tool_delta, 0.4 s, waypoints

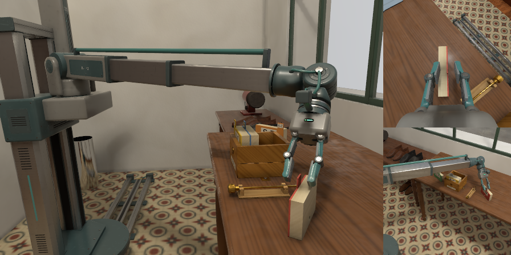R 199 213 477, -40 71 -58, -82 0 57, 32. Camera 1090, -1 22 97, 100 5 0

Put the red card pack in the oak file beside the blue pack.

R501500502500499500468
